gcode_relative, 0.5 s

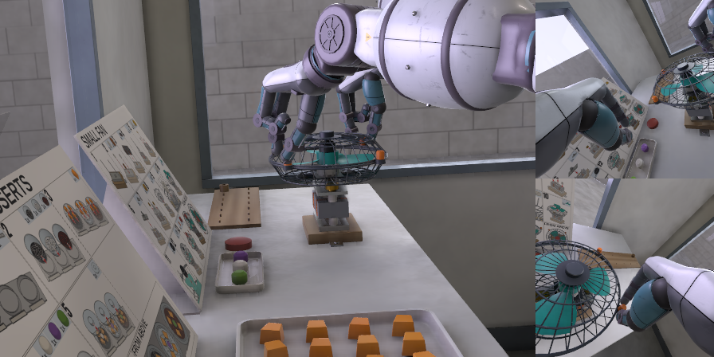R 593 -171 174, 0 0 -100, 77 -63 0, 3, tips 21 39 153, 24 72 156, 9 54 93. L 743 144 206, 24 -26 -94, -62 70 -35, 0, tips 21 -44 153, 24 -72 155, 8 -54 93. Base. Camera 707 1263 386, 5 -98 -20, -100 -4 -5

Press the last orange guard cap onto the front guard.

T1 G91 G1 X0.0 Y0.0 Z0.0 A0.0 B0.0 C0.0 S0.0
T1 M100 (thumb) 0.9 13.4 -3.0
T1 M100 (index) 1.5 -9.5 -4.0
T1 M100 (middle) 0.0 -0.6 -4.9
